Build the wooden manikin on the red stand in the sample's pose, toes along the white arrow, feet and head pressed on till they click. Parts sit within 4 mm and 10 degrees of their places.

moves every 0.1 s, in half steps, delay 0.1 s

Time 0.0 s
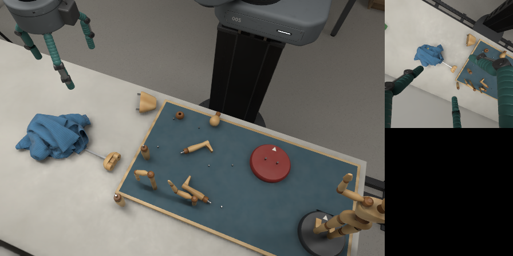C561 R429633368497600503567500574128e479537392

hold
R508508499501500498500
R521518496504498495500
R538532489506498492500
R555546487507498490500
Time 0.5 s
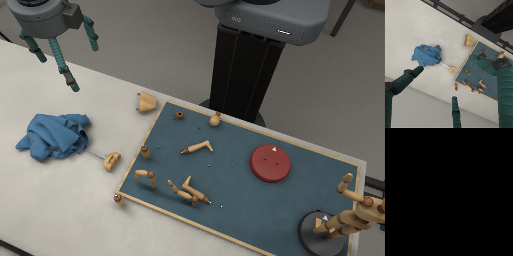C561 R432636368500600505567497574128e479537391

R572558481508496489500
R583566480510494490486
R590570478513494492500
R591568476514492495469
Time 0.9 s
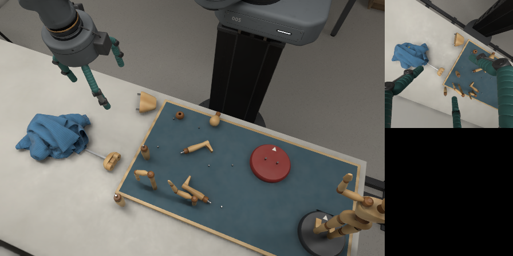C561 R448649364507599512564486576126e481539384

R592568477511490498500
R590568478509490502463
R590568478506490505500
R590568478505488506464
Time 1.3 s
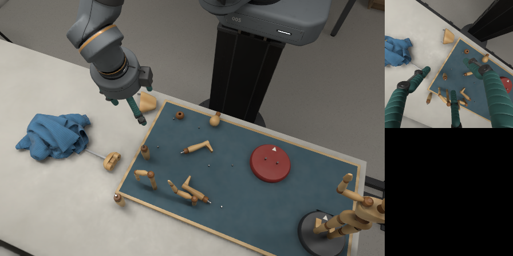C561 R468664359506598521558480579094e486542370

R585566477501490508500
R577564478498492509472
R564556481495494506500
R551546486494498505488
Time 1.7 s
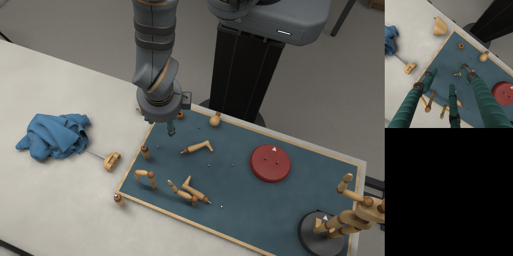C561 R486678355498597522553483583058e495549354

R538536489495500504500
R532530491496500502500
R526526495496502502500
R521524496494502501500
